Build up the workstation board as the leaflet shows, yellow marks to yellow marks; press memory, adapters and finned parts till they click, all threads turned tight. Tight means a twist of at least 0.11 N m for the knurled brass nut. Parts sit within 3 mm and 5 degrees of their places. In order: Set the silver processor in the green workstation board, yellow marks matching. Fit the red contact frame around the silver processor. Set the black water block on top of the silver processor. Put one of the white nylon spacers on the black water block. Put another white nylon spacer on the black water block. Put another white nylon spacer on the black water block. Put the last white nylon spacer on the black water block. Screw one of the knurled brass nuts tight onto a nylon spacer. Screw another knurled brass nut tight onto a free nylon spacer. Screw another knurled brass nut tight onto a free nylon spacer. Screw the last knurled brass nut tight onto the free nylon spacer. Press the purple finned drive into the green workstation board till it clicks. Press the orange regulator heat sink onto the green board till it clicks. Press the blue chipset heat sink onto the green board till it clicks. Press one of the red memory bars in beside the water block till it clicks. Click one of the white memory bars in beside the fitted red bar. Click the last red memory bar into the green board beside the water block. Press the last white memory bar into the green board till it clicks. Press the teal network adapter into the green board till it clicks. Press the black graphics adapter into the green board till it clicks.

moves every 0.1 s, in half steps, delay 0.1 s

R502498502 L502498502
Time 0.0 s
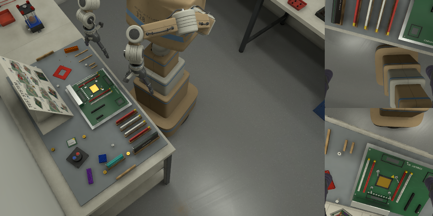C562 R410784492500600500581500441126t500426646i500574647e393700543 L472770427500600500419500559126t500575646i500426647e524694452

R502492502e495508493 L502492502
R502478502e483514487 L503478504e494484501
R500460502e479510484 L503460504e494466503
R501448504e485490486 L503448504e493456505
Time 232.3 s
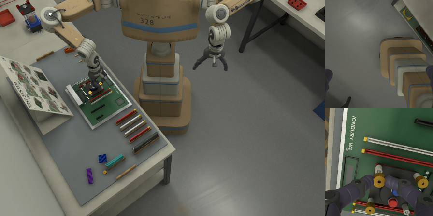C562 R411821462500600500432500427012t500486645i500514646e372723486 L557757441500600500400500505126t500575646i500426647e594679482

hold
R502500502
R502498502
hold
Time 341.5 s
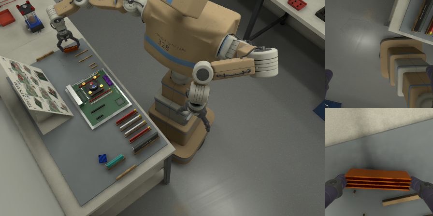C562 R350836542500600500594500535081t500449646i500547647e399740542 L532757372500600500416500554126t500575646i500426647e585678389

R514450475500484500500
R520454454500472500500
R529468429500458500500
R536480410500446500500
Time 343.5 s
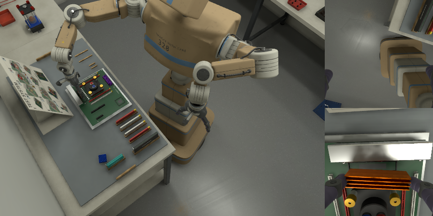C562 R380824453500600500444500583081t500449646i500547647e396731500 L532757372500600500416500554126t500575646i500426647e585678389

R507526493498494500500
R504516499
R502506502
R502500502500500500500
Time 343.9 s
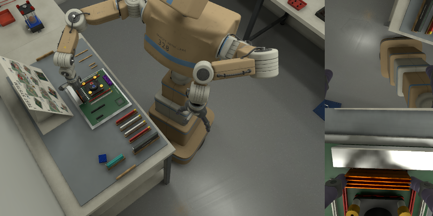C562 R381829451500600500440500580081t500449646i500547647e397734496 L532757372500600500416500554126t500575646i500426647e585678389

hold
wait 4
R503494504
hold
R502496502
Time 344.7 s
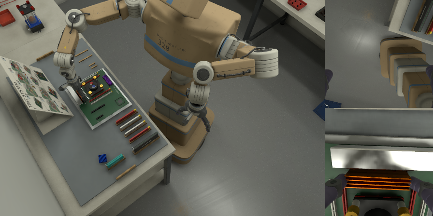C562 R381830451500600500440500580081t500449646i500547647e397735496 L532757372500600500416500554126t500575646i500426647e585678389

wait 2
R503498504
R503500506502498500500
R503502506502496500500
R503502504
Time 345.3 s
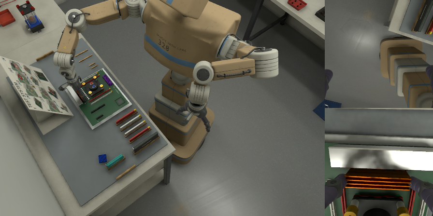C562 R381830452500600500440500580081t500449646i500547647e397735496 L532757372500600500416500554126t500575646i500426647e585678389

R502504502
R502506502
R502506502
R502504502
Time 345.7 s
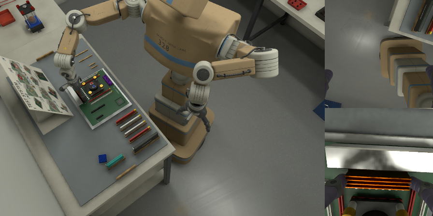C562 R381832452500600501439500579081t500449646i500547647e398736496 L532757372500600500416500554126t500575646i500426647e585678389

R502504502
hold
R502496502
hold
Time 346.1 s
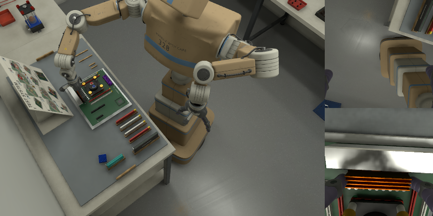C562 R381832452500600500439500579081t500450646i500547646e398736496 L533757372500600500416500554126t500575646i500426647e585678389

hold
hold
hold
hold
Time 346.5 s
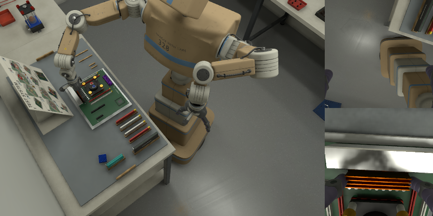C562 R381832452500600500439500579081t500450646i500547647e398736496 L532757372500600500416500554126t500575646i500426647e585678389

R502500502t500538493i500449485
R502504502t500548487i500436473
R502506502t500550486i500434471
R502510502t500551485i500433470
Rt500550485
Rt500549486
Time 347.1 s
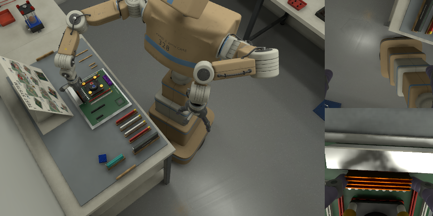C562 R381832452500600500439500579081t500451646i500548646e398736496 L533757372500600500416500554126t500575646i500426647e585678389

hold
R501508504
hold
R501512506
R499516506
R500516508
hold
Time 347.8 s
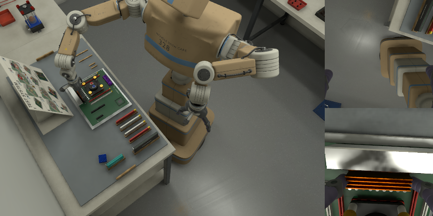C562 R381832452500600500439500579081t500451646i500548646e398736495 L533757372500600500416500554126t500575646i500426647e585678389

R499516506
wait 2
R499510506
R499504504
R501500504
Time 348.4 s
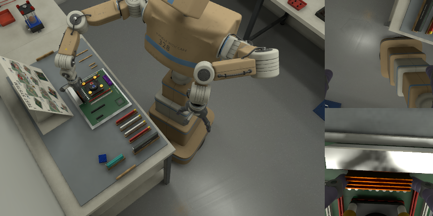C562 R381832452500600500439500579081t500451646i500548646e398737495 L533757372500600500416500554126t500575646i500426647e585678389

R501496504
hold
hold
hold
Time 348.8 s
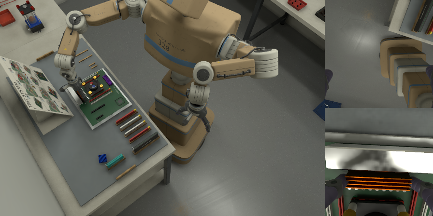C562 R381832452500600501439500579081t500451646i500548646e398736496 L532757372500600500416500554126t500575646i500426647e585678389

R502496502
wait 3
Rt500531495i500454488
Rt500505500i500491500
Rt500498500i500502500
Rt500497500i500504500
Rt500493500i500507500
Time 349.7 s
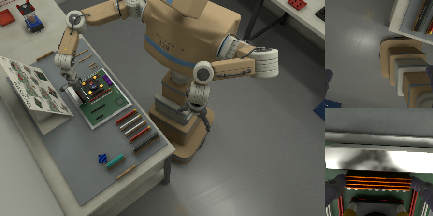C562 R381832452500600501439500579084t500449645i500549646e398736496 L532757372500600500416500554126t500575646i500426647e585678389

Ri500508500
Rt500496500i500505500
Rt500500501i500501500
hold
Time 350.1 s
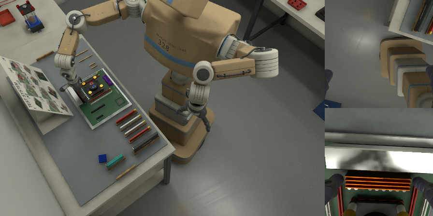C562 R381832452500600501439500579098t500442646i500556647e398736496 L532757372500600500416500554126t500575646i500426647e585678389

Rt500502500
R502494502t500501500
R502490502
R502480502
R502468502
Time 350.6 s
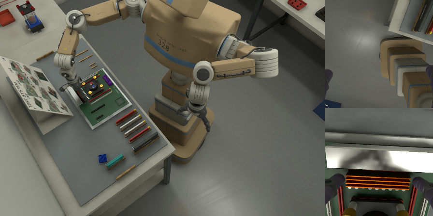C562 R381831452500600501439500579096t500444646i500556647e398736496 L532757372500600500416500554126t500575646i500426647e585678389

R502456502t500509500i500490500
R502452502t500511500i500488500
R502458502t500510500i500488500
R502470502t500506500i500488500
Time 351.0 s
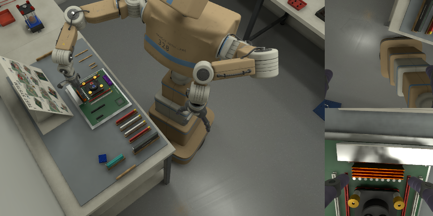C562 R381823452500600500439500579079t500452646i500547647e397732498 L532757372500600500416500554126t500575646i500426647e585678389

R502480502t500504500i500488500
Rt500504500i500495500
Rt500506500i500495500
Rt500504500
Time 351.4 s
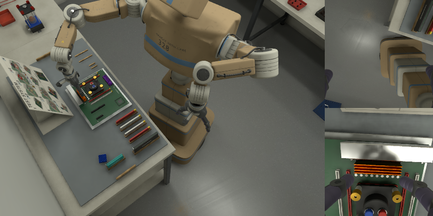C562 R380820452500600500439500579063t500458646i500537647e397730498 L532757372500600500416500554126t500575646i500426647e585678389

Rt500505500
Rt500505500
Rt500508499i500488498 B501503505
Rt500502500i500499500 B503511518
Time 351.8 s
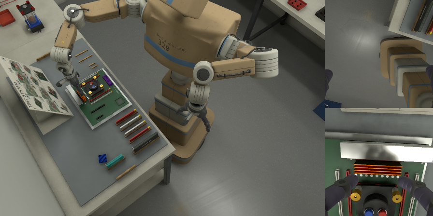C562 R380820452500600501439500579054t500464646i500534647e397730498 L532757372500600500416500554126t500575646i500426647e585678389

B506522536
Ri500505501 B508532552
B509537560
B509537560
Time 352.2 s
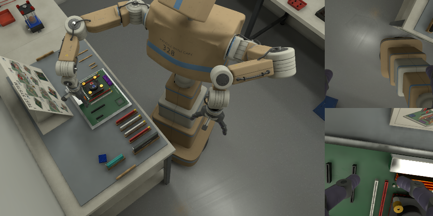C562 R393820427500600501430500572051t500465646i500533647e402729479 L553757365500600500410500544126t500575646i500426647e600679388

B508533554
B506524540
B504513523
B504508514
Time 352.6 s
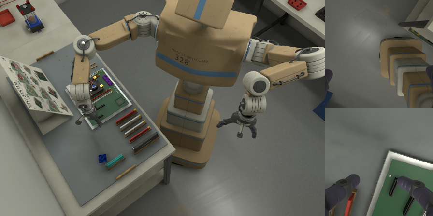C562 R411820399500600501421499561052t500465646i500533647e414730451 L579757361500600500405500531126t500575646i500426647e623678391

B508511521
B515519538
B521526553
B524530561
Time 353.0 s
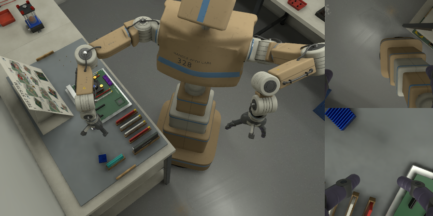C562 R420820383501600500416500554052t500465646i500534647e419730436 L590756359501600500403501523126t500575646i500426647e632678391

B524529559
R500496508 B520525550
B515518536
B507509518
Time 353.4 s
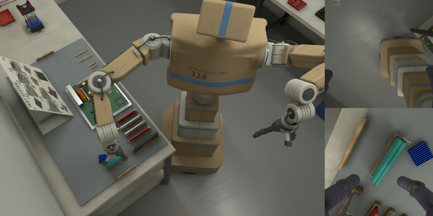C562 R446820351500600501408499540052t500465646i500534647e435730403 L617757354500600500400500508126t500575646i500426647e653678394

hold
hold
hold
hold
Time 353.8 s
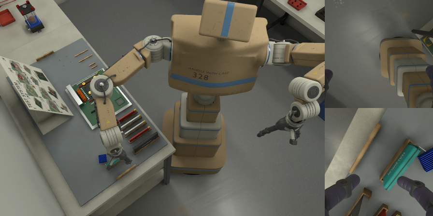C562 R448820349500600500408500539052t500465646i500534647e439730397 L619756355500600500400500506126t500575646i500426647e657678396

hold
hold
hold
hold
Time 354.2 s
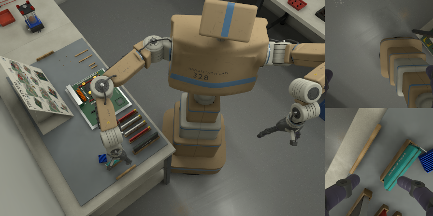C562 R448820349500600501408500539052t500465646i500534647e439730397 L619757354500600500400500506126t500575646i500426647e657678395

hold
hold
R498498500500510500500
R491498498500522500500e508496490
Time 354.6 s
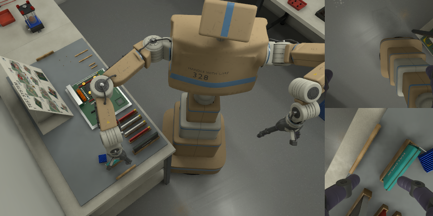C562 R448820349500600501408500539052t500465646i500534647e439730397 L619757354500600500400500506126t500575646i500426647e657678395

R483498495500540500500e511494492
R474500491498560500500e508502490
R465502488500576500500e514514489
R459502489500586502500e516522487
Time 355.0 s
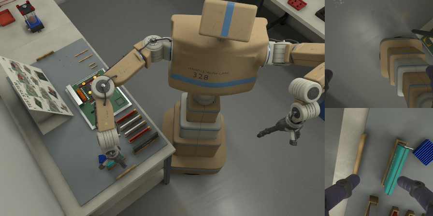C562 R443821347500600500427500568052t500465646i500534647e440729396 L619756354500600500400500506126t500575646i500426647e657678395

R460504495500592502500e512520490
R464502501498594500500e506510491
R465502507498592500500e504508497 Le497500494
R465502511500592502500
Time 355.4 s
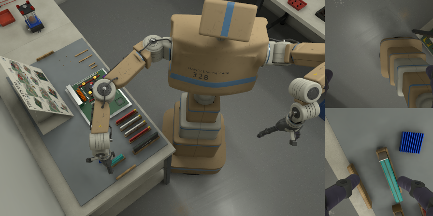C562 R434822345501600500485500599052t500465646i500534647e441732395 L619756354500600500400500506126t500575646i500426647e657678395

R468504516500592502500
R470500516500592502500
R470502524500592500500e490506510
R471502532500594500500e481498520
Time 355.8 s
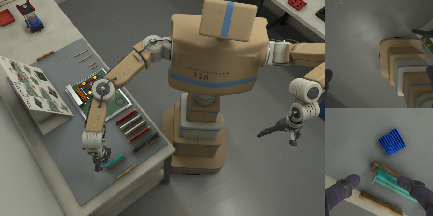C562 R427823348500600500550500587052t500465646i500534647e440735396 L619757354500600500400500506126t500575646i500426647e657678395

R476504537500590500500e477502527
R481504538500586500500
R484508536500572502500
R487510527500554502500
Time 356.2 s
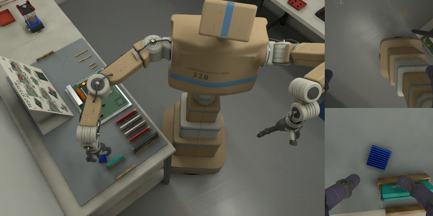C562 R422825355500600500591500541052t500465646i500534647e434735403 L619757355500600500400500506126t500575646i500426647e657678395

R493512518500536500500
R500510508500518500500
R503504504500506500500
R503498504
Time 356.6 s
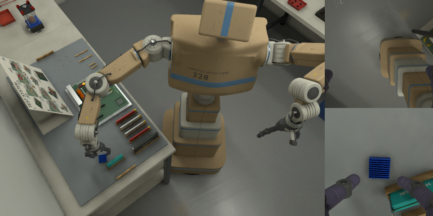C562 R420828358500600500598500519052t500465646i500534647e432737406 L619757354500600500400500506126t500575646i500426647e657678395

hold
hold
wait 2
R504496501
hold
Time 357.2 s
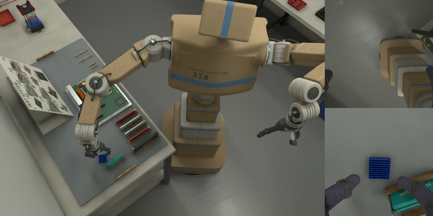C562 R420828358500600500598500519052t500465646i500534647e432738406 L619757354500600500400500506126t500575646i500426647e657678395

hold
hold
R505504503
R505514503
R503528504
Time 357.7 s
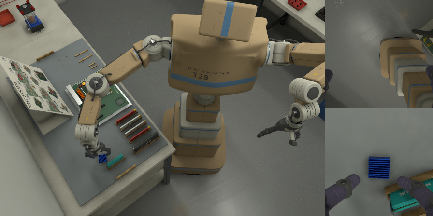C562 R420828358500600500598500519052t500465646i500534647e432738406 L619757355500600500400500506126t500575646i500426647e657678395

R502538502
R502538502
R502532502498500500500
R503522504
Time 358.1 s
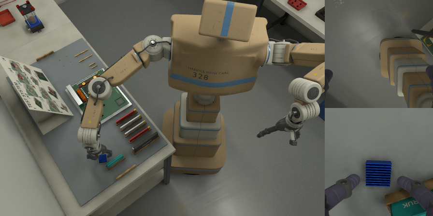C562 R420836358500600500598500519052t500465646i500534647e435742404 L619757354500600500400500506126t500575646i500426647e657678395

R503512504
R502504502
hold
R503496504
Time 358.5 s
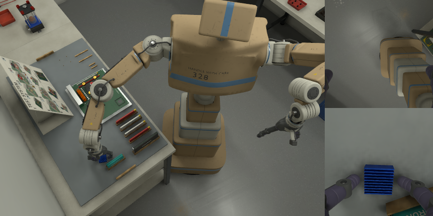C562 R420840358500600500598500519052t500465646i500534647e436744403 L619757355500600500400500506126t500575646i500426647e657678395

hold
R503496504
hold
hold
R503496506t500506500i500494500
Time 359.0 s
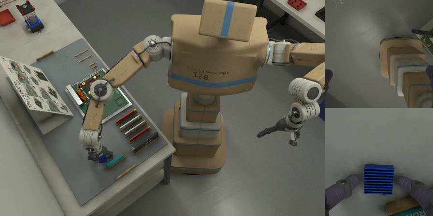C562 R420840358500600500598500519052t500465646i500534647e435745403 L619757355500600500400500506126t500575646i500426647e657678395

Rt500502500i500497500
Rt500509498i500486497
Rt500505500i500495500
Ri500495500
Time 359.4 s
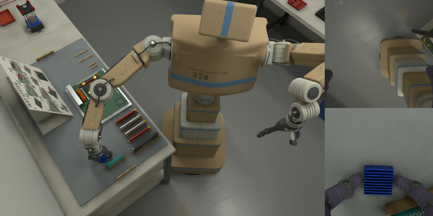C562 R420840358500600500598500519043t500469646i500529646e435744404 L619757355500600500400500506126t500575646i500426647e657678395

Rt500502500i500496500
Rt500511497i500483495
Rt500519493i500472489
Rt500521492i500470487
R503488504t500522492i500469487
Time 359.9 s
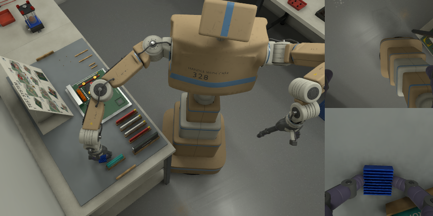C562 R420840358500600500598500519034t500473645i500524646e435744404 L619757354500600500400500506126t500575646i500426647e657678395

R505478503
R512464510500504500500
R522452520500506500500
R539444535500512500500
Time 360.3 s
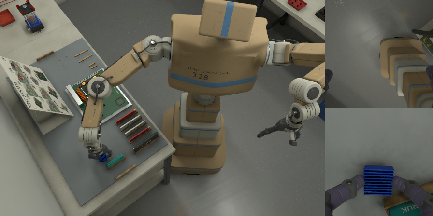C562 R422836359500600500598500517034t500474645i500524646e433742405 L619757354500600500400500506126t500575646i500426647e657678395

R556440547500518500500
R569446552502522500500
R579454552502524498500e481472530
R589464551502526498500e490468512
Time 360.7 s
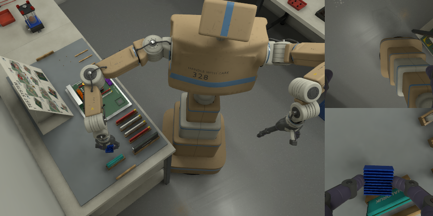C562 R433825368499600499600501504034t500474645i500524646e426737416 L619757355500600500400500506126t500575646i500426647e657678395

R596472547502528498500e498468498
R603478540502530498500e508470478
R603482530502530498500e521472459 Le497500496
R609484518502530498500e534472441 Le497498496
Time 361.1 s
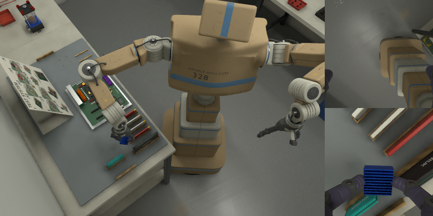C562 R453820376499600499599500484034t500474645i500524646e425731417 L619757355500600500400500506126t500575646i500426647e657679395

R608486514504528499500e546474428
R599486508502524500500
R584488505502522498500e548486442
R562490503502516498500e535488459
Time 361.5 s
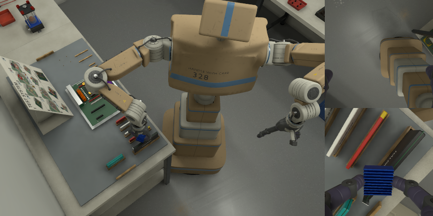C562 R474817378499600500594501466034t500474645i500524646e433726404 L619757354500600500400500506126t500575646i500426647e657678395

R537492503500510498500e524486475
R517496503
hold
R500498502502500500500
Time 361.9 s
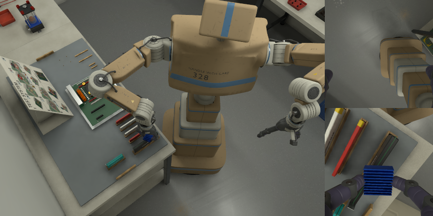C562 R481816378500600500592500460034t500474645i500524646e438723398 L619757355500600500400500506126t500575646i500426647e657678395

hold
R500498502
B500500499
B498498490
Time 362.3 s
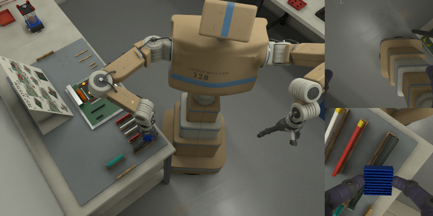C562 R481816378500600500592500460034t500474645i500524646e438723398 L619757354500600500400500506126t500575646i500426647e657679395

B495494473
B491489455
B488486442
B487486439
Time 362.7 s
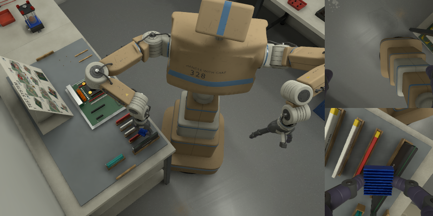C562 R472816388500600501587500451034t500474645i500524646e433723409 L608757352500600500401500515126t500575646i500426647e650679391

B488487442
B490489452
B493493469
B497496485
